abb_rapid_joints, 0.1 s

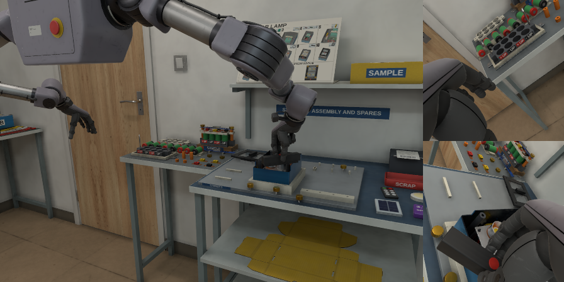R joints -22 66 103 87 -44 -44, 376 -479 146, -1 -1 -100, 74 68 -2, 17, tips 15 29 124, 22 61 125, 5 61 125, -12 42 56, -28 40 51. L joints -53 51 136 0 -46 51, 275 360 178, 0 0 -100, -100 0 0, 96, tips 15 12 123, 26 -105 124, 5 -106 125, -16 -106 122, -40 -102 103. Torso joints 569. Base. Camera -630 -778 451, 85 47 -23, 48 -88 -3
T_ROB_R: MoveAbsJ [-21.9,65.7,102.7,87.2,-44.5,-44.2], vmax, fine, tool0;
T_ROB_R: g_MoveTo 17.1;
T_ROB_R: Set_thumb [15.2,28.5,124.2];
T_ROB_R: Set_index [21.6,60.6,125.3];
T_ROB_R: Set_middle [5.0,60.6,125.1];
T_ROB_R: Set_ring [-11.7,42.1,56.1];
T_ROB_R: Set_little [-27.7,39.9,50.7];
T_ROB_L: MoveAbsJ [-52.6,51.4,135.7,0.5,-46.0,51.1], vmax, fine, tool0;
T_ROB_L: g_MoveTo 96.0;
T_ROB_L: Set_thumb [15.0,12.0,123.1];
T_ROB_L: Set_index [25.9,-105.4,124.4];
T_ROB_L: Set_middle [5.0,-106.2,125.3];
T_ROB_L: Set_ring [-16.1,-106.4,121.7];
T_ROB_L: Set_little [-39.7,-102.0,103.2];
Set_torso [568.8];
Set_base [0.0,0.0,0.0];

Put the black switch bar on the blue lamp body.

T_ROB_R: MoveAbsJ [-24.2,63.8,106.6,74.5,-40.2,-26.8], vmax, fine, tool0;
T_ROB_R: g_MoveTo 2.6;
T_ROB_R: Set_thumb [18.3,57.0,113.4];
T_ROB_R: Set_index [20.7,45.7,119.5];
T_ROB_R: Set_middle [5.0,47.6,119.1];
T_ROB_R: Set_ring [-11.6,42.1,56.0];
T_ROB_R: Set_little [-27.5,40.0,50.6];
T_ROB_L: MoveAbsJ [-52.6,51.6,135.7,0.4,-45.9,51.3], vmax, fine, tool0;
T_ROB_L: Set_thumb [15.0,11.9,123.1];
Set_base [0.0,0.1,0.0];
